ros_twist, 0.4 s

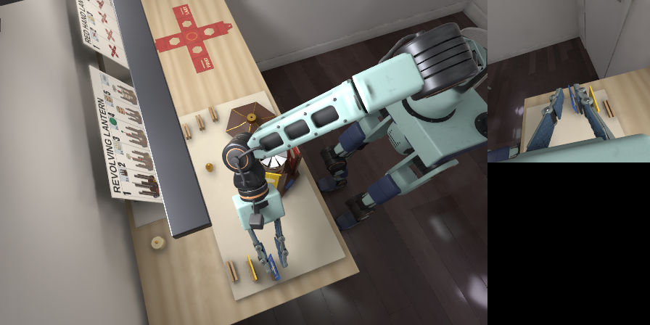R 617 254 175, -1 71 -70, 100 0 -1, 26. Base. Camera 692 307 893, -12 -40 -91, -94 34 -3

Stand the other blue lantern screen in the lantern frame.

twist: {linear: {x: 0.000, y: 0.008, z: -0.024}, angular: {x: 0.00, y: 0.00, z: 0.00}}
gripper: {position: 0.026}
cmd_vel: {linear: {x: 0.000, y: 0.000}, angular: {z: 0.000}}
